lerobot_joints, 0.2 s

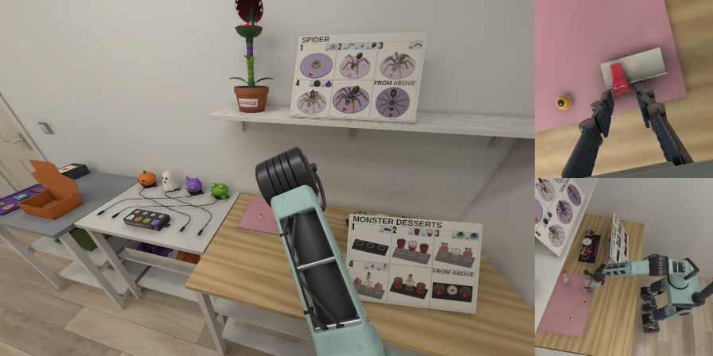R joints -31 49 -37 98 -134 -30 -21, 630 31 44, 30 -4 -95, -15 -99 0, 36. Torso joints 358. Base. Head 5 31. Camera 10 143 697, 85 7 -52, 9 -100 0
{"j1.pos": -31.2, "j2.pos": 48.5, "j3.pos": -36.7, "j4.pos": 97.6, "j5.pos": -133.7, "j6.pos": -30.3, "j7.pos": -21.4, "grip.pos": 26, "t1.pos": 357.6, "forward.pos": 0.0, "left.pos": 0.0, "turn_left.pos": 0.0, "pan.pos": 4.9, "tilt.pos": 31.1}

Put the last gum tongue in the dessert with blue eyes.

{"j1.pos": -31.2, "j2.pos": 48.6, "j3.pos": -36.7, "j4.pos": 97.6, "j5.pos": -133.7, "j6.pos": -30.3, "j7.pos": -21.4, "grip.pos": 15, "t1.pos": 357.6, "forward.pos": 0.0, "left.pos": -0.1, "turn_left.pos": 0.0, "pan.pos": 4.9, "tilt.pos": 31.0}
